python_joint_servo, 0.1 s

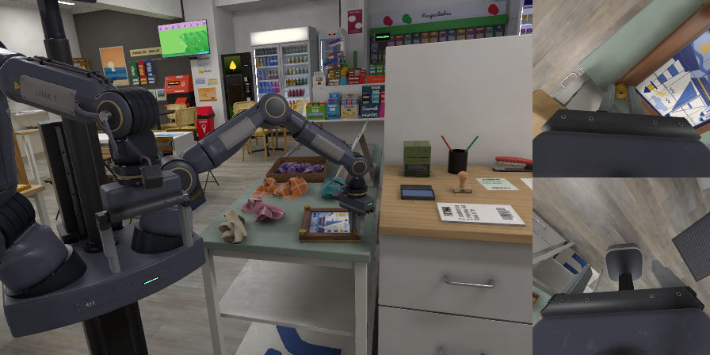R joints -47 35 -18 83 -7 74 34, 445 5 306, 0 0 -100, 0 -100 0, 110. L joints 78 45 17 65 -24 54 -151, 253 716 43, 0 0 -100, -100 8 0, 22. Torso joints 558. Base. Camera 1002 -149 576, -79 55 -28, 59 81 -8
right.servo_j([-0.813, 0.615, -0.311, 1.446, -0.126, 1.289, 0.586])
right.gripper.move(0.110)
left.servo_j([1.353, 0.793, 0.290, 1.132, -0.422, 0.943, -2.628])
left.gripper.move(0.022)
torso.move(0.558)
base.move(0.000, 0.000, 0.000)

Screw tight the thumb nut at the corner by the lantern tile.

left.servo_j([1.352, 0.792, 0.289, 1.131, -0.421, 0.946, -2.624])
left.gripper.move(0.034)
